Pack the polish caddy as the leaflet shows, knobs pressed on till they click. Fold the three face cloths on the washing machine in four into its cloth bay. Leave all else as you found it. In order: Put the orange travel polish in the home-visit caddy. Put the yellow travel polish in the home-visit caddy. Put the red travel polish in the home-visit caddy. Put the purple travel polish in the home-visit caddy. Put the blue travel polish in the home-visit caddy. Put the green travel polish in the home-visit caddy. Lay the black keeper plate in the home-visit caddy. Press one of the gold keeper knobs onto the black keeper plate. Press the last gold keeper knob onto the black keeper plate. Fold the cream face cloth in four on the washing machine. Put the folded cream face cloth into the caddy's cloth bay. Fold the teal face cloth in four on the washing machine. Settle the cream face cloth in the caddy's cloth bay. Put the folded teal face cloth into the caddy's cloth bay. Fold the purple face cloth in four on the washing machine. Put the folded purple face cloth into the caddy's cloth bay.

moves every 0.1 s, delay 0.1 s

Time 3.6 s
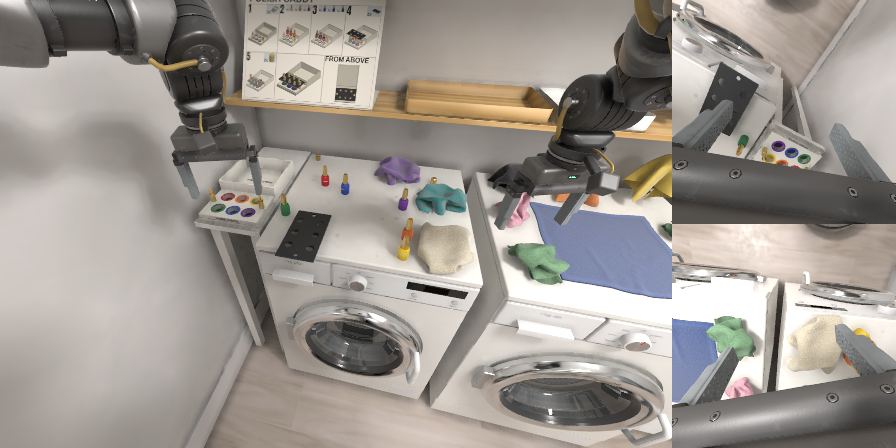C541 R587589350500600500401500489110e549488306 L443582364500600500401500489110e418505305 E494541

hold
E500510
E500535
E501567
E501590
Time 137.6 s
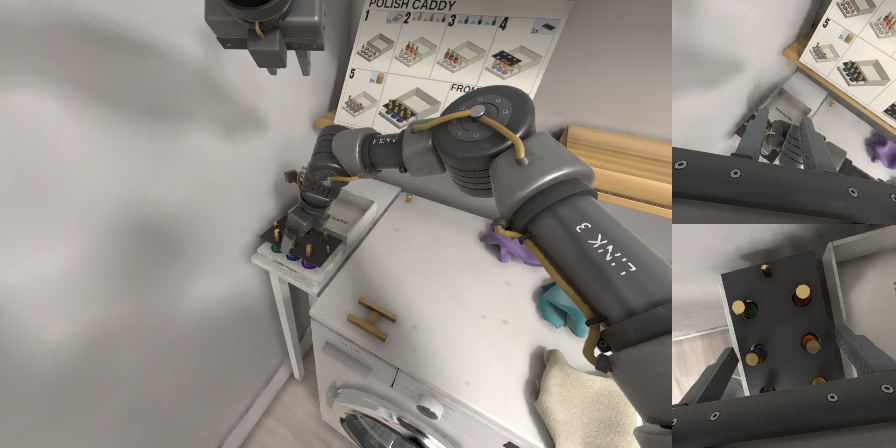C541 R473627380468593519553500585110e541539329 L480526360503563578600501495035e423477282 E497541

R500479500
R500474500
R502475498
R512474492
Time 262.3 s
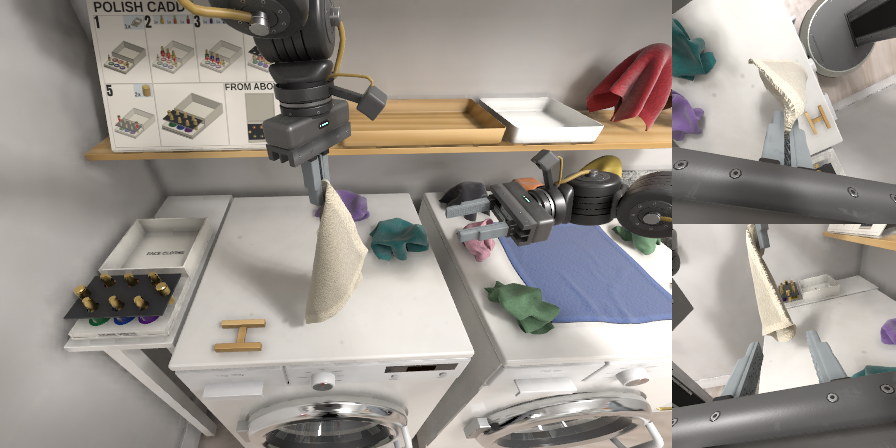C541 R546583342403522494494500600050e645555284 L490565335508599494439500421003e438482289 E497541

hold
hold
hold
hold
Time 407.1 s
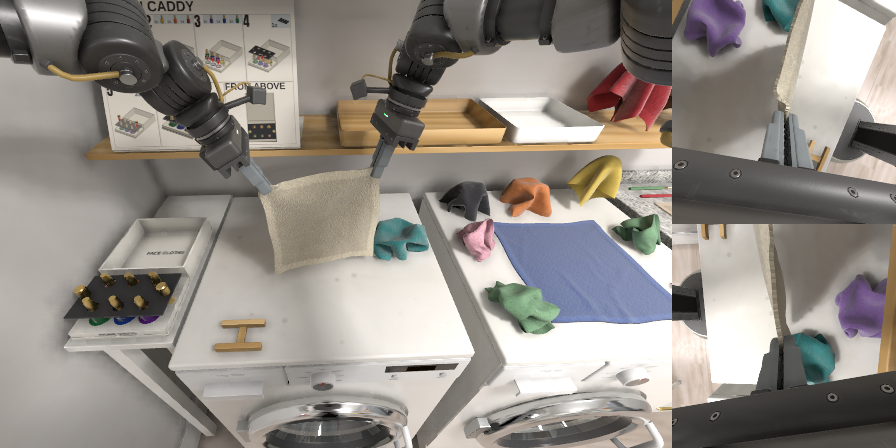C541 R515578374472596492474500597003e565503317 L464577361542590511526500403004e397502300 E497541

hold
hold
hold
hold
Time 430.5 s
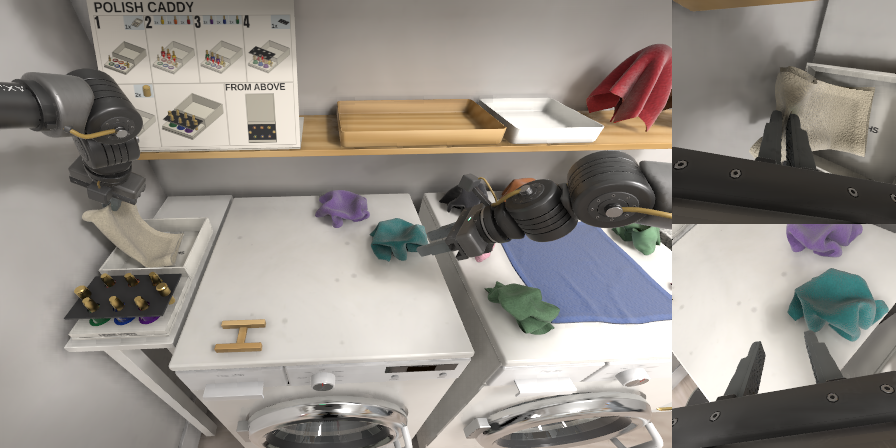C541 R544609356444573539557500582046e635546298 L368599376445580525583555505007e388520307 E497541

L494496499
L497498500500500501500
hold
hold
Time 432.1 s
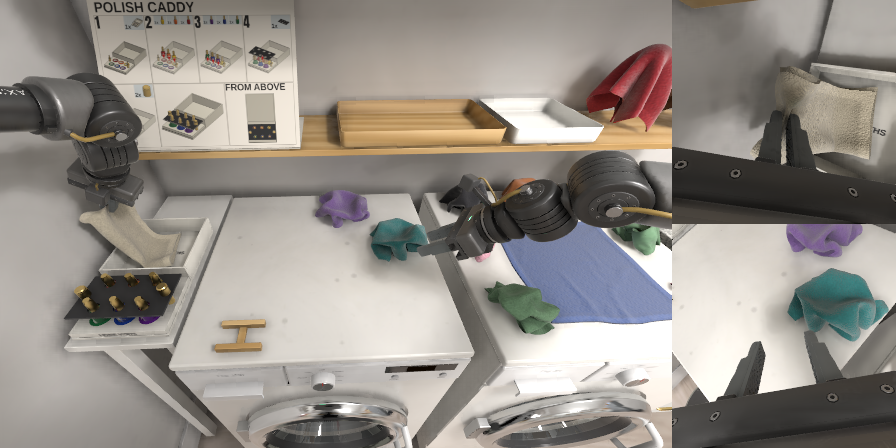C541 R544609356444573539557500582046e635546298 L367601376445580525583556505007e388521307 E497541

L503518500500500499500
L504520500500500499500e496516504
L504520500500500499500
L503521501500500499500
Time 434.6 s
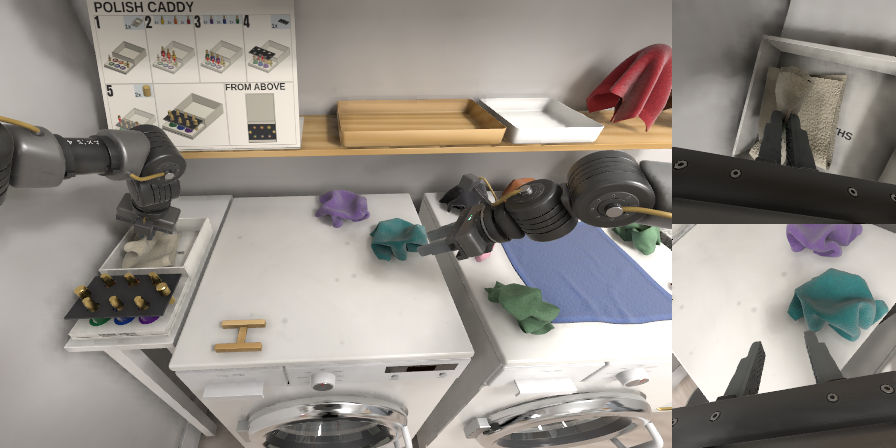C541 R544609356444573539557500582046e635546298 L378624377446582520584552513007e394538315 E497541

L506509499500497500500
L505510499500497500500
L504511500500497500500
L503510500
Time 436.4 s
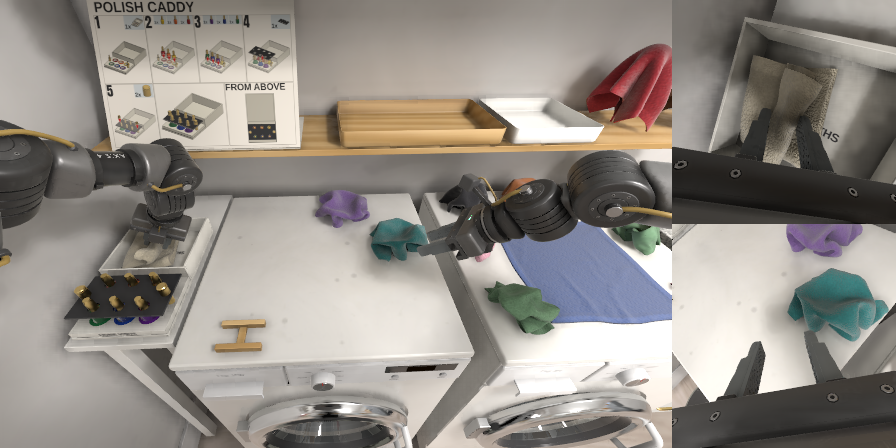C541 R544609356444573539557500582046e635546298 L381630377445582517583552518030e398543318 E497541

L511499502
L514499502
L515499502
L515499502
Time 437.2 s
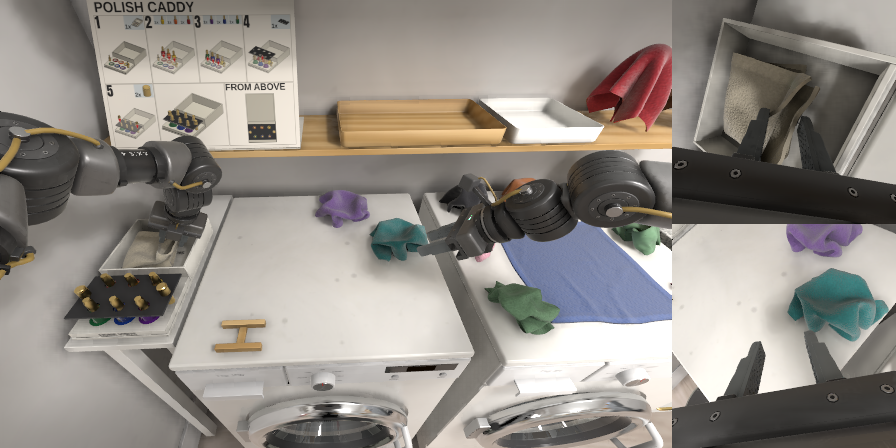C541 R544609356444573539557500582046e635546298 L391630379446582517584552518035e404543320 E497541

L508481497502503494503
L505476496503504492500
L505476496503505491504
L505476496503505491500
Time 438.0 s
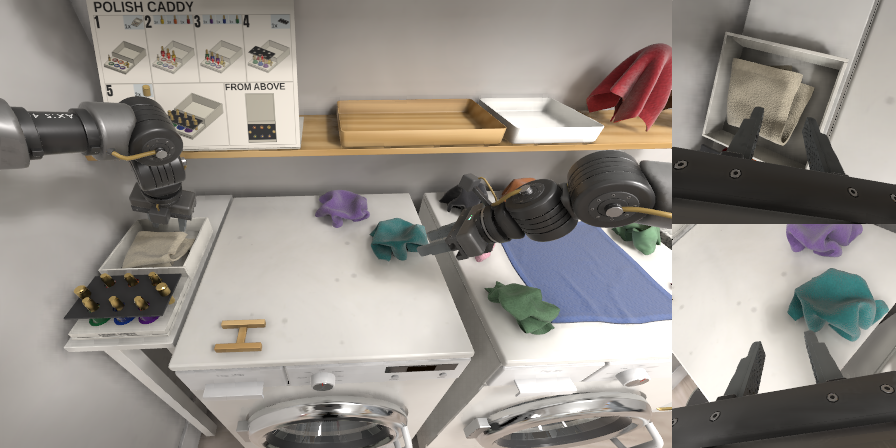C541 R544609356444573539557500582046e635546298 L396613376465589528594533512045e390529311 E497541

hold
L500500500
hold
hold
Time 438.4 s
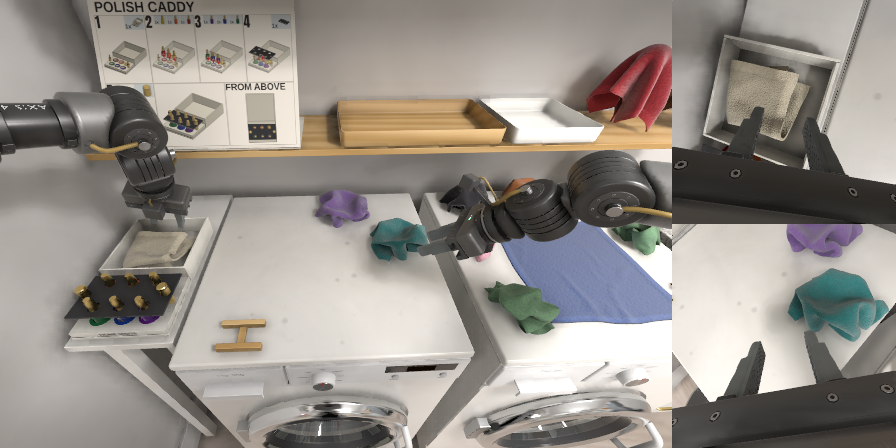C541 R544609356444573539557500582046e635546298 L397611376469590530595529510045e386527308 E497541

L512498498501501499500
R499500500500499499500 L523498496502503498500
R498501501500497498500 L531497496503504498500
R498502502500495497500 L531497496503504498497
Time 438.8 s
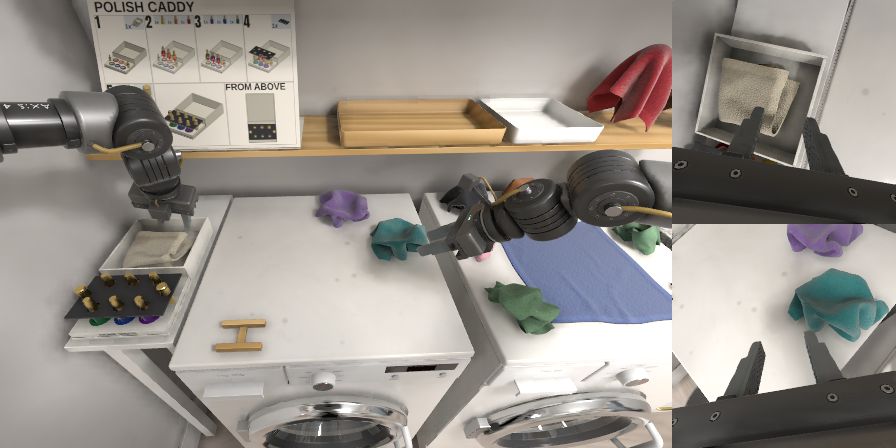C541 R543609357444574538556500583046e635546298 L403610375471590532596527509045e387527309 E497541

R497503502501494497500 L531497497503504497500
R496503503501493496500 L529497496503505497500
R495504503501492495500 L529497496503505497500
R494504504501490495497 L528497496503505497500
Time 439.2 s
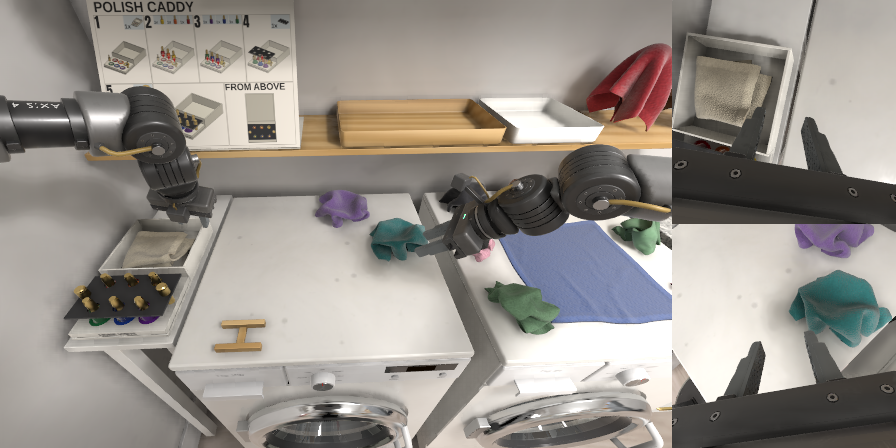C541 R542610357445576534549496587046e632545300 L415609373476590538597524504042e389526310 E497541

R494505504501489494500 L528497496503505496500e505496501
R494505505501488493500 L528497496504505496500e505495500
R493505505501487492500 L528497496504506496497
R493506505501486492500e480489516 L527498496504506497500
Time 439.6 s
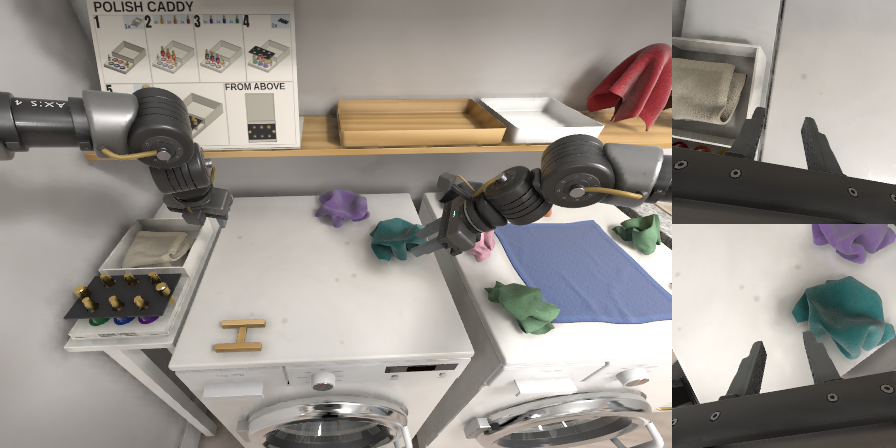C541 R539612360447581526532491594043e626542307 L428607372484588544598519497042e392524310 E497541

R492506506501486492500 L525497497504506497500
R492507506501485492500 L525497497504505496500
R492507506501485491500 L525497496504506496500
R493507506502484491497 L525497496504506496500
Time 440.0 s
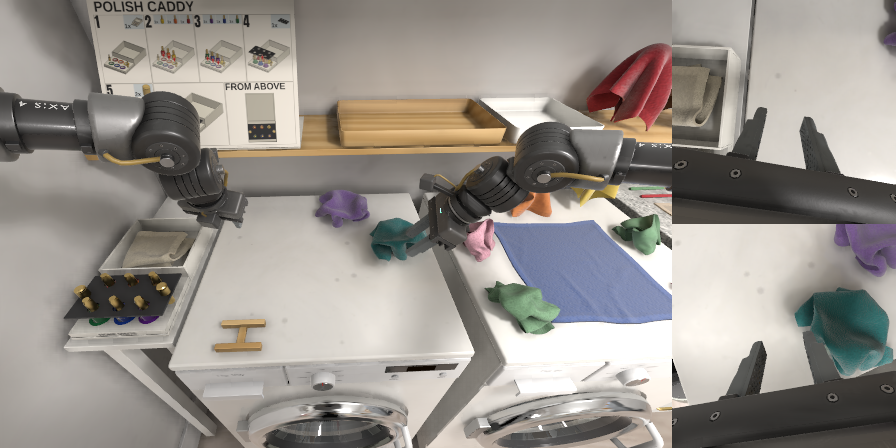C541 R537615361451586517513488598043e619539311 L436606371491587549599515492039e393524311 E497541

R492506507502484491500 L524497496504506496500
R493507507501484491500 L524497496504506496500
R493507507501485491500 L524497496505507496497
R493507507502485491500 L523497496505507496500
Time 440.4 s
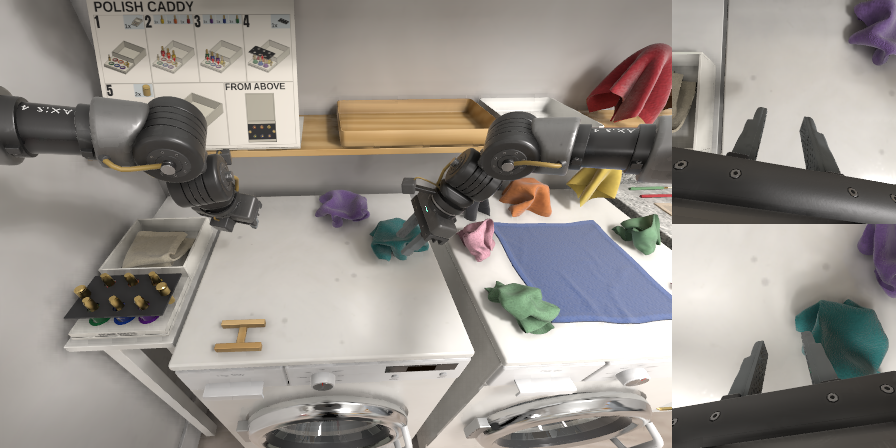C541 R534618364459591509490486598040e609536318 L446605369500584554598511484039e394524311 E497541

R493506506502485491500 L523497497505507496500
R493506506501485492500 L523497497505507496500
R494505506501486492500 L523497496505508495500
R495505506501488493500 L522497496506508495500e497503500
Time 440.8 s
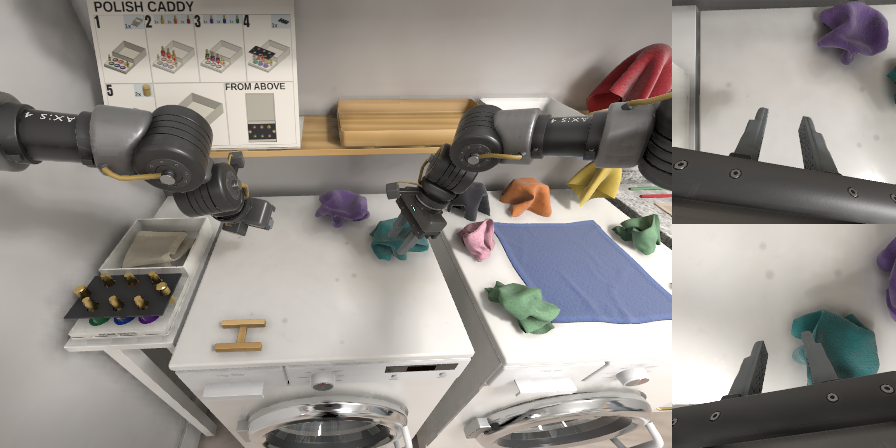C541 R531620367468595503468486594040e598533323 L456604368510580560597507475036e394526312 E497541

R495505505501489493500 L521496496506508495500
R495505504501490494497 L521496496506508496497
R496504504501491495500 L521496496506508495500
R497503504501492496500 L521497496506508495500
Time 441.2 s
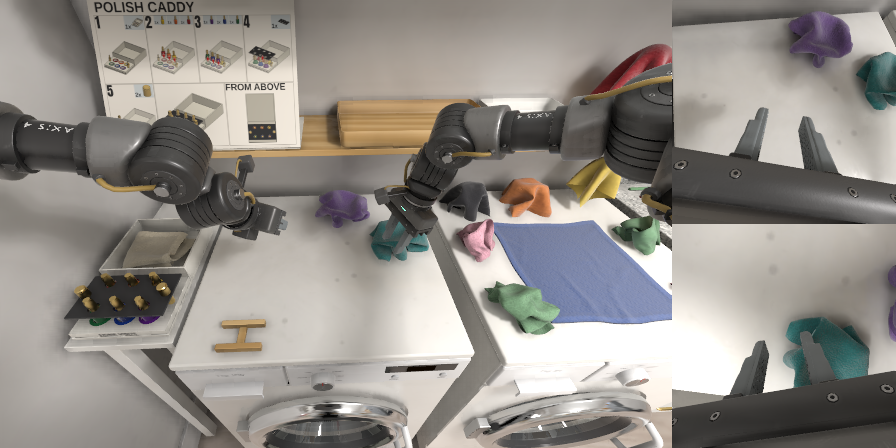C541 R529623369477597500452489587037e586531327 L465603366523573565593503464033e392529312 E497541

R498502504501493496500 L520497496506509495500
R498502503501494497500 L520497496506509495500
R498501502501497498500 L518496496506509495500
R498501500500498499500 L518496496506508495500
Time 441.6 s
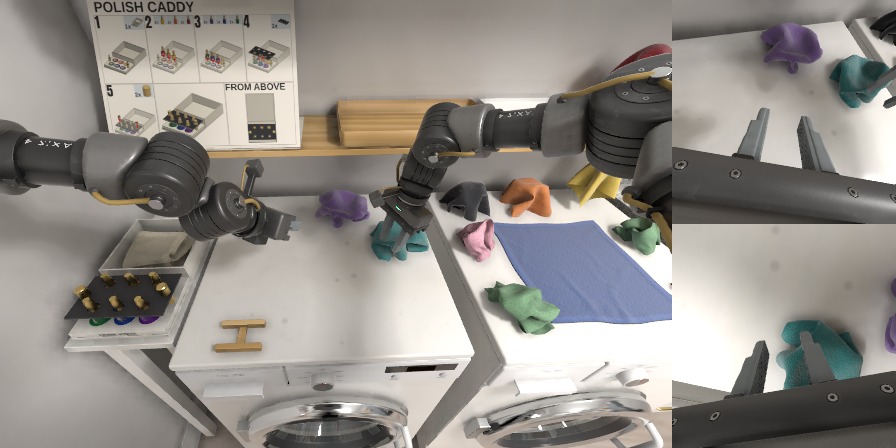C541 R528623370481598500445490583037e582531327 L472602365534566567589501454033e390532312 E497541

R500500500 L511498497504506497500
L505499498
hold
hold
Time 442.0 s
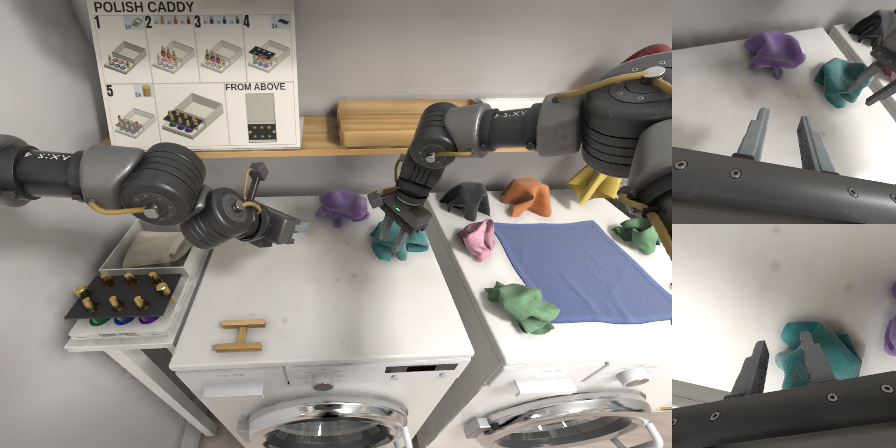C541 R528624370482598499444490582037e580531328 L476601364540562567586500449033e388537312 E497541

hold
R500503500
R500506501
R500512501
R500516502500500500503
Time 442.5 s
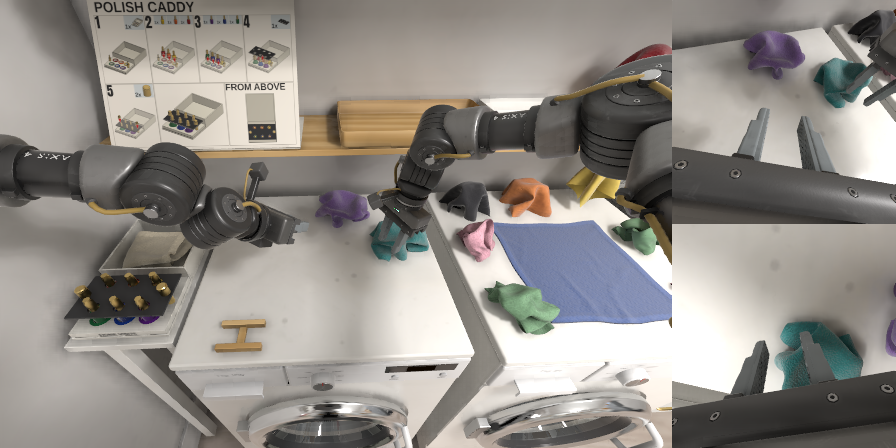C541 R528625371482598499444490582037e580531328 L476601364540562567586500449033e388537312 E497541

R500520503
R499521504
R499521503
R499518502 L500500500
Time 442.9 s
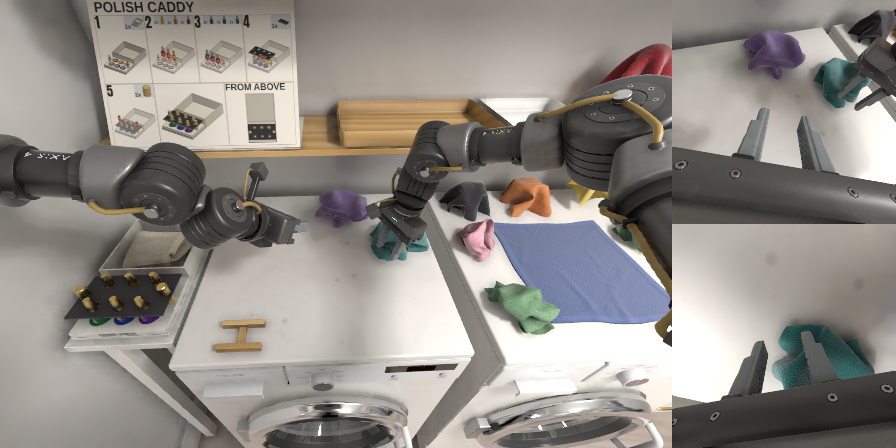C541 R528633372482598499444490582040e579537329 L476601364540562567586500449033e388537312 E497541

R500514501
R500509501
hold
hold
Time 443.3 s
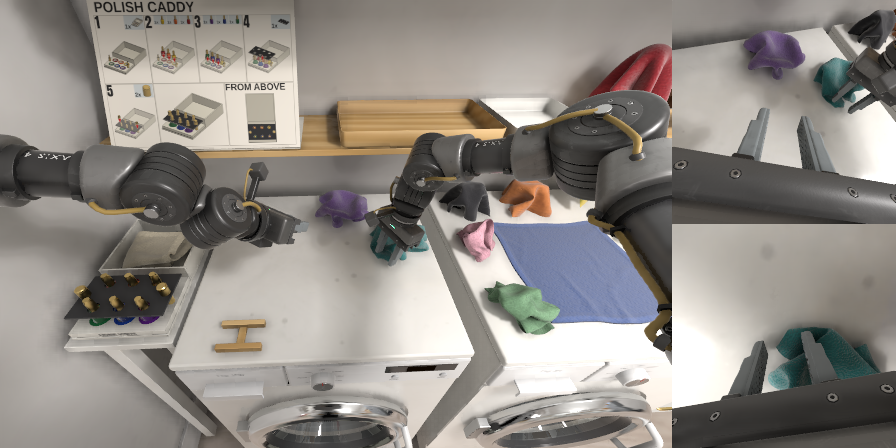C541 R528638372482598499444490582040e578541330 L476601364540562567586500449033e388537312 E497541

R500500500
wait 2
R500502500
R500503500
R500504500
R500504500
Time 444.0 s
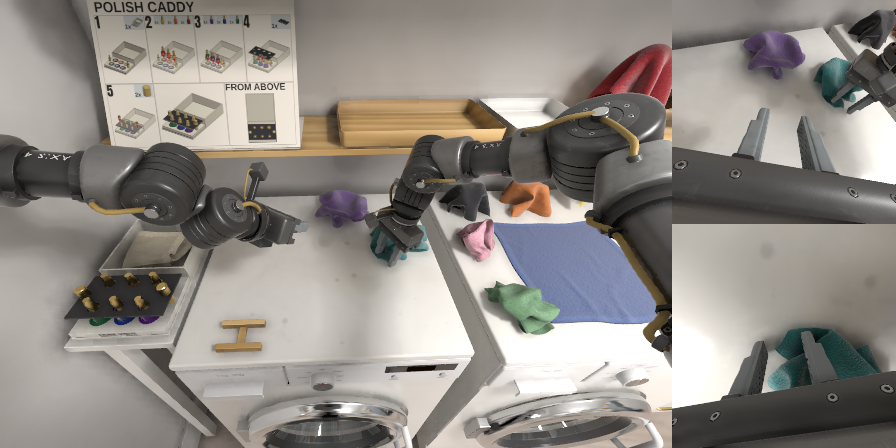C541 R528639372482598499444490582040e578541330 L476601364540562567586500449033e388537312 E497541

hold
hold
hold
R500502500
R500503500
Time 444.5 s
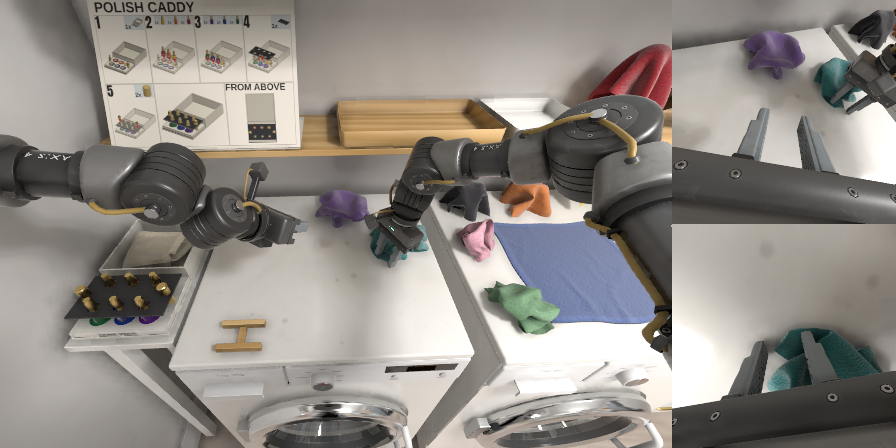C541 R528640373482598500444490582040e578542331 L476601364540562567586500449033e388537312 E497541

hold
hold
R500502500500500499494
hold
hold
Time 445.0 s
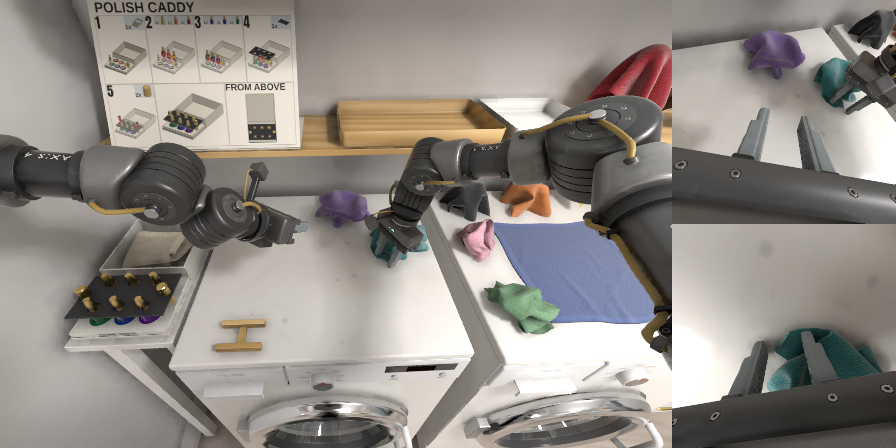C541 R527640373482598500444490582034e577542331 L476601364540562567586500449033e388537312 E497541

R501502499499500500500
hold
hold
hold
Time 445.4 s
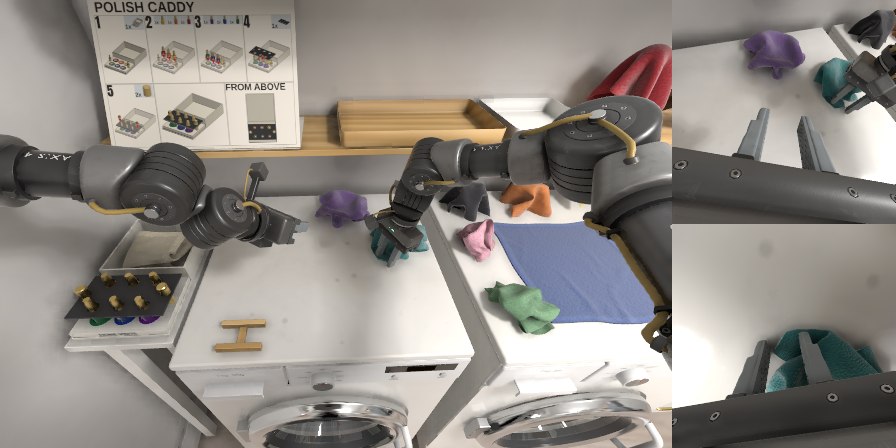C541 R528640373482598500444490582034e577542331 L476601364540562567586500449033e388537312 E497541

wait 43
R500502499500500500492
hold
hold
hold
R501502500499500499493
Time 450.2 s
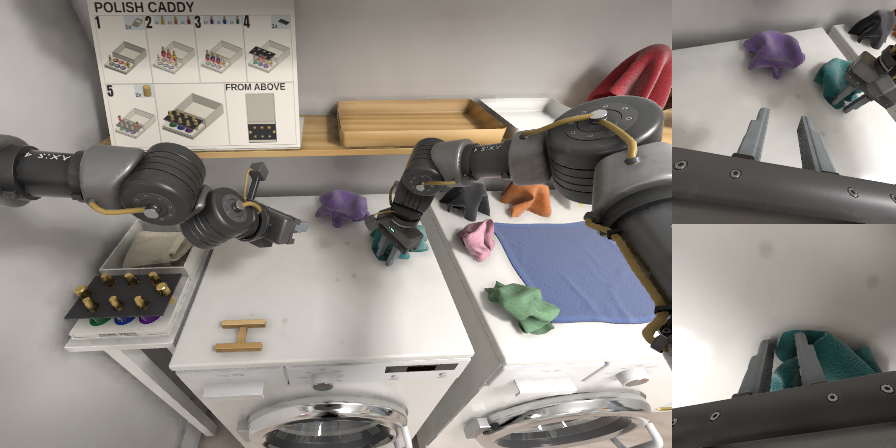C541 R527640373482598501444489582026e578542331 L476601364540562567586500449033e388537312 E497541

hold
R501502499
hold
R501502499499500500494
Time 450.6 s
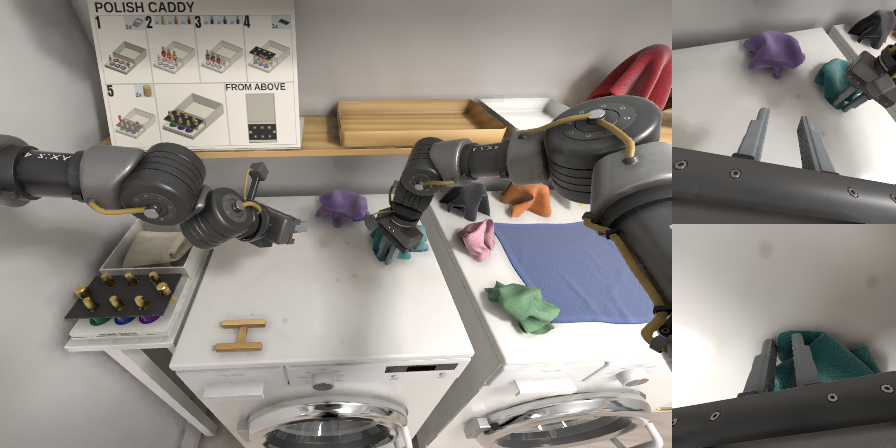C541 R528640373482598500444490582019e577542331 L476601364540562567586500449033e388537312 E497541

hold
hold
hold
R501502499500500500494
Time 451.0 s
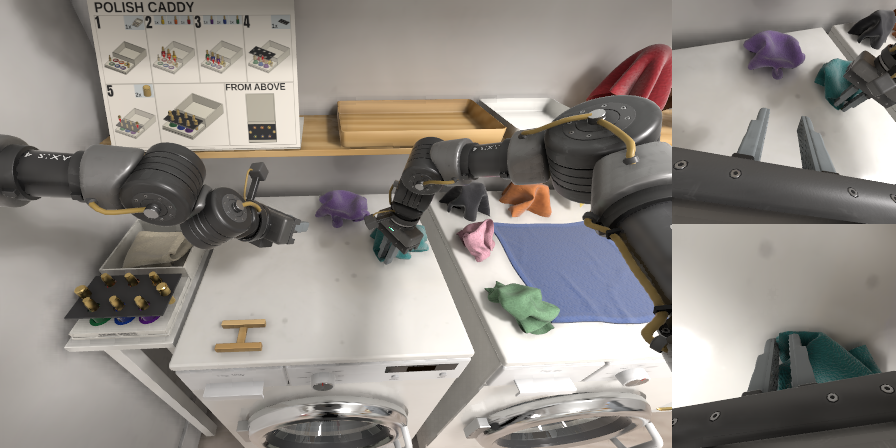C541 R528640373482598500444490582014e577542331 L476601364540562567586500449033e388537312 E497541

hold
hold
hold
hold
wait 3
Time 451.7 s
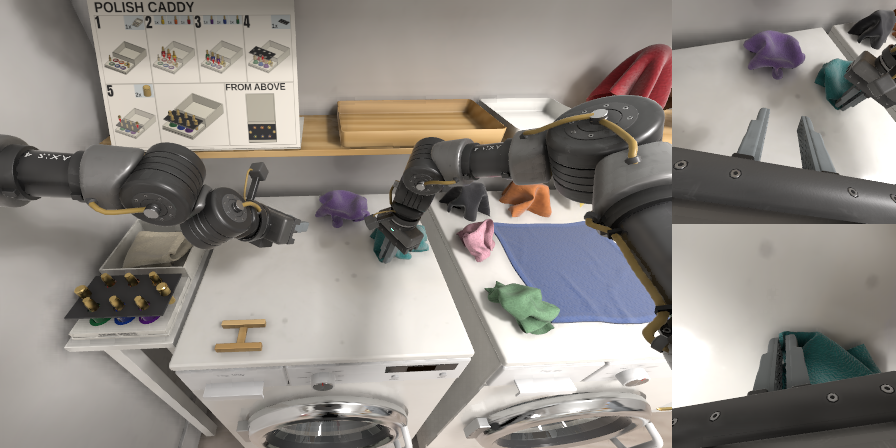C541 R528640373482598500444489582007e578542331 L476601364540562567586500449033e388537312 E497541

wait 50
R500494497499501499500 L501500500
R501486495499503499500 L502500500
R501479494499504500500 L503500500501501499500
R501476494499504500495 L504499499502502498500
R500475493499504500500 L505499498502503498500
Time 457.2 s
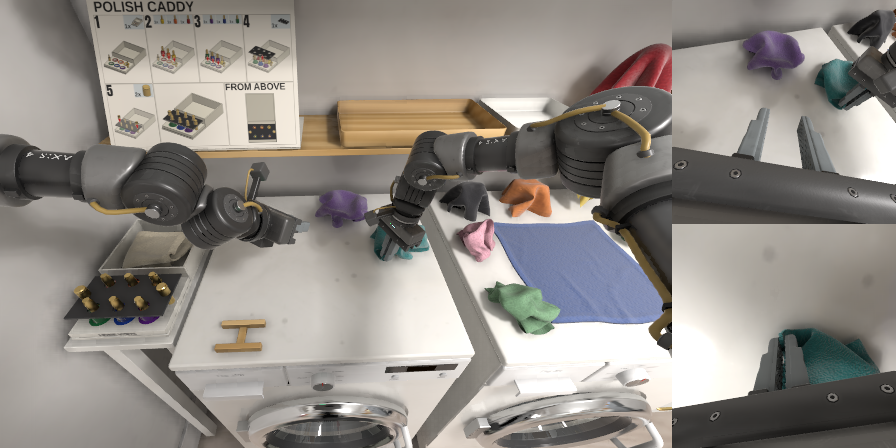C541 R528635371482598500446490584006e579539330 L476601364541562567586500448033e388537312 E497541

R499474493499504499500 L506498499502503498500
R501474493499504499500 L507499499502504498500
R501473493499504500500 L509498499503504497500
R502470492499505500500 L510498498503505497500
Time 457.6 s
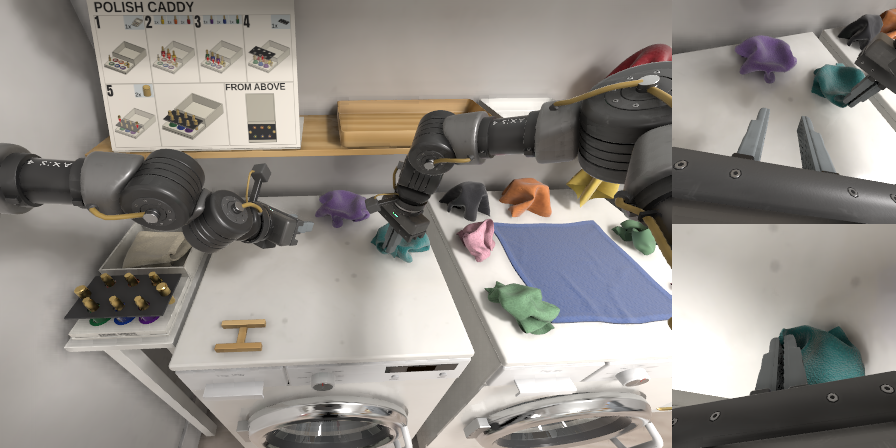C541 R528625368483599500451492587004e581532328 L479601364545559567583499445033e387540312 E497541

R502468491499505500500 L511498498504505497500
R503465489498506499500 L512498497504506496500
R504462489498506499500 L512497497504506496500
R505460488498507499500e505472487 L512497497504506496500e496512498
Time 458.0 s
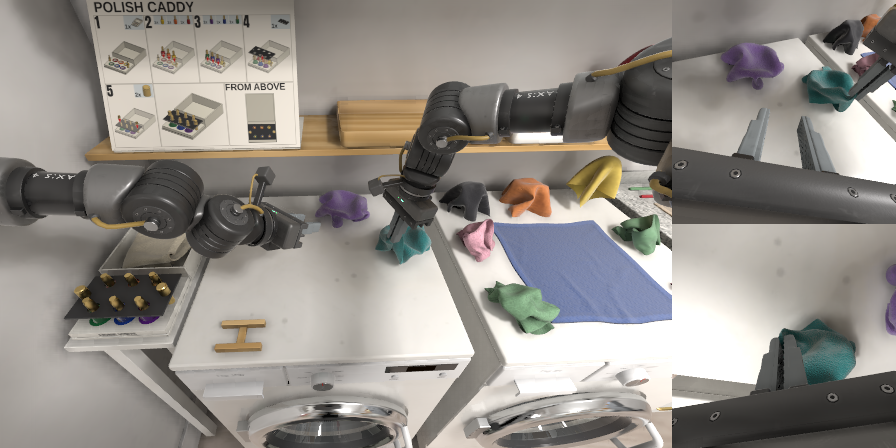C541 R529613365483599500457493590004e584524324 L483600363553553566579498439033e385545312 E497541

R506458488498507499500 L513497498504507496500e496513499
R507458487497507499500 L514498497504507495500e496515499
R507458487497507499500 L513497497505507495500
R506459488497507499500 L513497497505507496500
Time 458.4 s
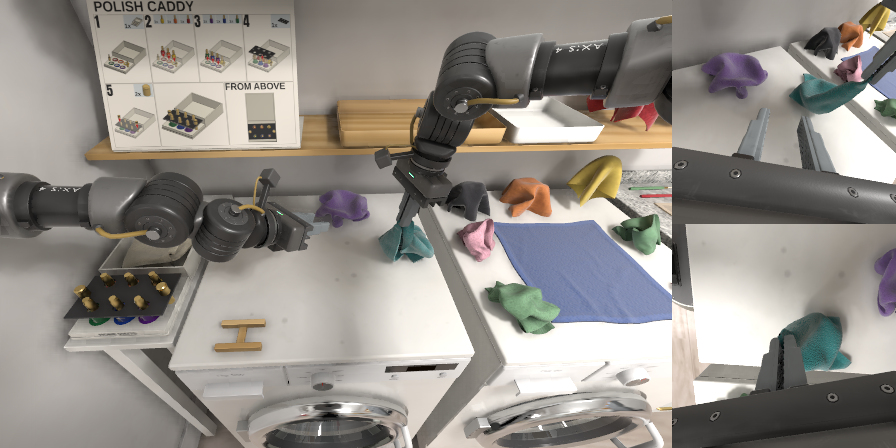C541 R531596360485599499465496594004e587513319 L488598362561547564573498432033e383550312 E497541

R506460489498507500500 L513497498505507496500
R506463490498506500500 L513497497504506496500
R506467491498506499500 L512497497504506496500
R505471493498506499500 L512498497504506496500
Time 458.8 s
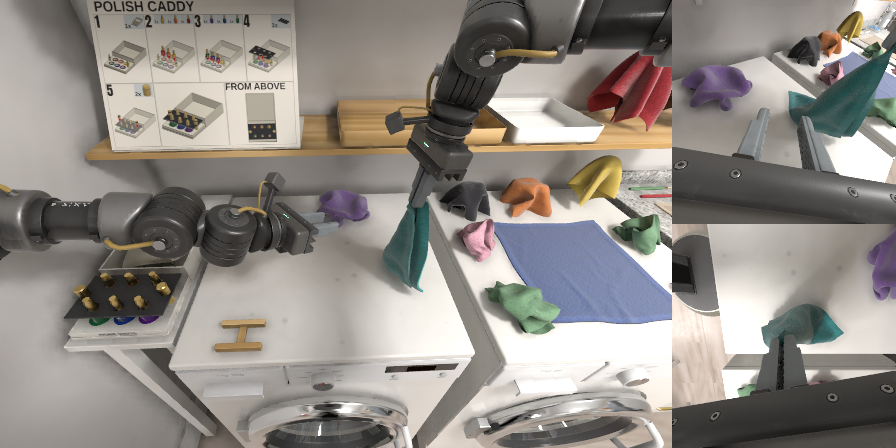C541 R534581356485599498474498597003e589505313 L493597361569539561567498425033e383556312 E497541

R503475495499506500500e498482487 L511498498504506496500
R503479496500505500500e497481486 L510498498503505496500
R503481497500504500500 L509497498503505497500
R502484497500504500500 L508498497503504497500
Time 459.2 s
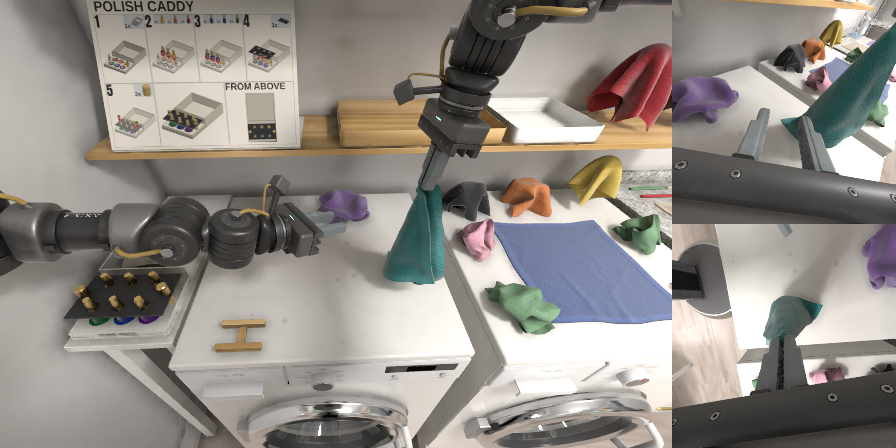C541 R536570354485599497482500598003e589498308 L498597360576532557560499420033e383561311 E497541

R502485498500505500500 L507498498503503497500
R502487499500504500500 L506500499502503498500
R502488499500504500500 L504499499
R501490499500503500500 L503499499501502499500
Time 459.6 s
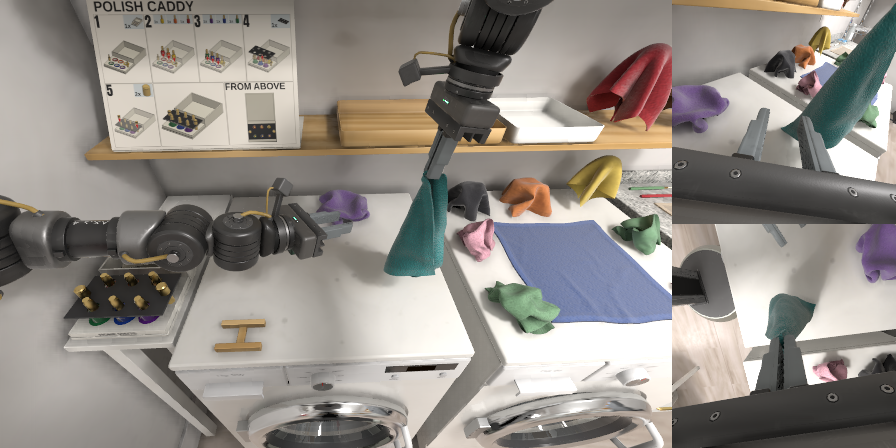C541 R536564353485599498487500599003e588494305 L501596360579528554556500417033e383564312 E497541

R501492499500503500500
L501500500
R500498500
hold
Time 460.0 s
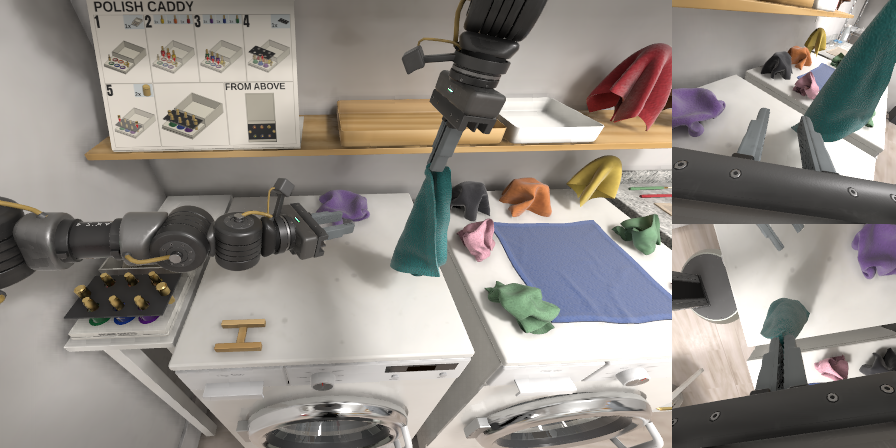C541 R537561353485599499491500600003e588493304 L502596360581526553555500416033e384565312 E497541

hold
hold
hold
hold
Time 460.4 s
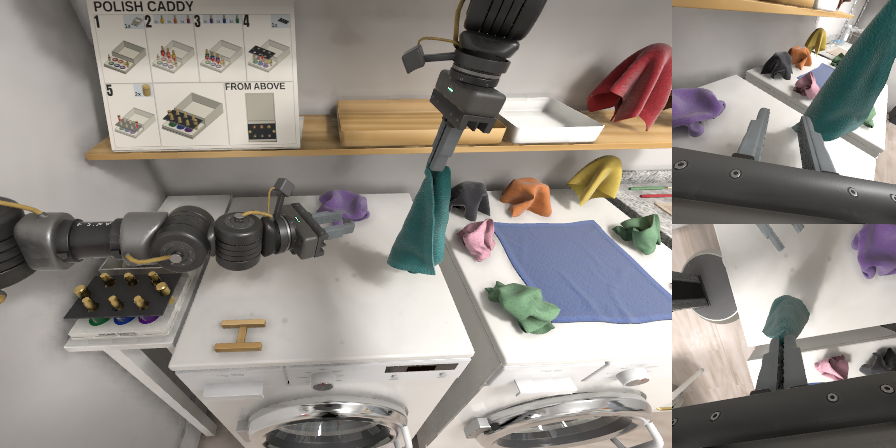C541 R537561353485599499491500600003e588493304 L502596360581526553555500416033e384565312 E497541

hold
hold
hold
hold
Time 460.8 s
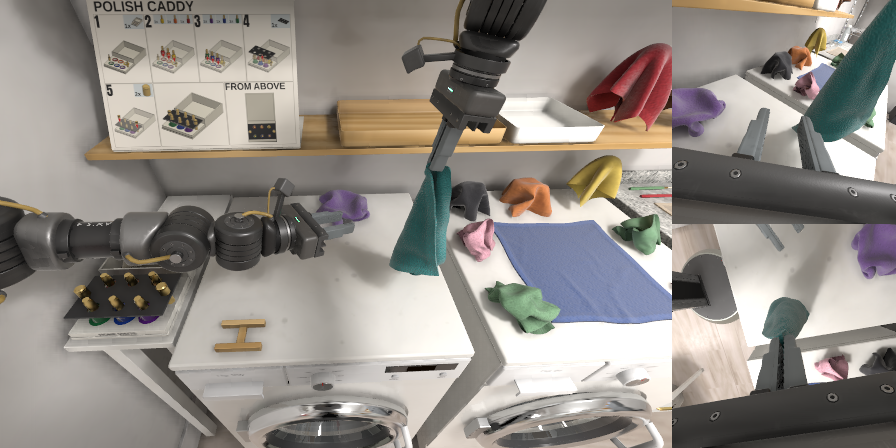C541 R537561353485599499491500600003e588493304 L502596360581527553555500416033e384565312 E497541

hold
hold
hold
hold
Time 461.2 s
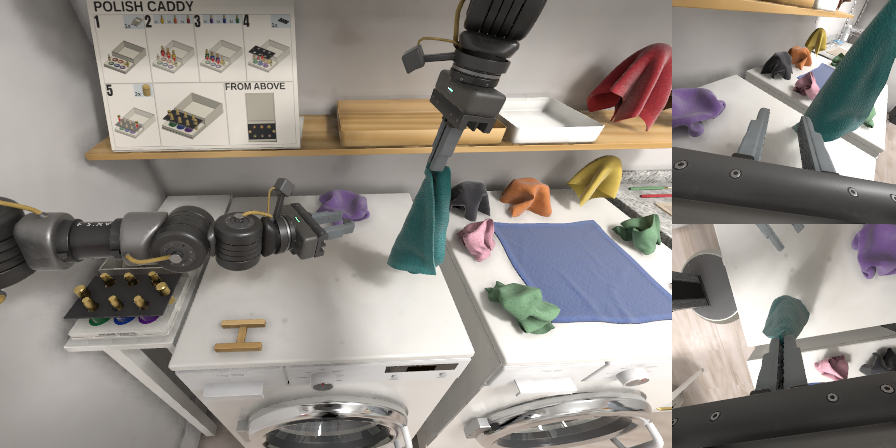C541 R537561353485599499491500600003e588493304 L502596360581527553555500416033e384565312 E497541

hold
hold
hold
hold
